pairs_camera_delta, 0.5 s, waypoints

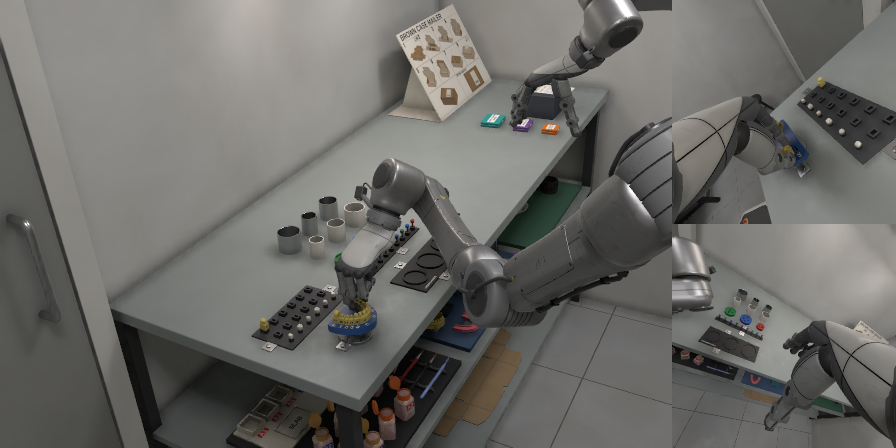R 399 -189 1388, 8 87 48, -72 -29 64, 104, tips 9 -10 133, 25 112 135, 7 113 135, -11 113 131. L 41 141 1360, 7 87 49, 66 -41 63, 5, tips 16 -36 135, 18 -65 136, 7 -48 69, -11 -45 62. Base. Camera 843, -8 -87 -48

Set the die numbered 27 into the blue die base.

R: position x=+1 y=+0 z=+0 rotation rx=+0.1 ry=+0.0 rz=+0.0 | L: position x=+0 y=-2 z=-1 rotation rx=-0.2 ry=+0.3 rz=+0.1 grip=+5 thumb thumb_x=-1 thumb_y=+5 thumb_z=-1 index index_x=-1 index_y=-3 index_z=-1 middle middle_x=+0 middle_y=+2 middle_z=+6 ring ring_x=+0 ring_y=+2 ring_z=+9 | base forward=+0 left=+0 turn_left=+0.0
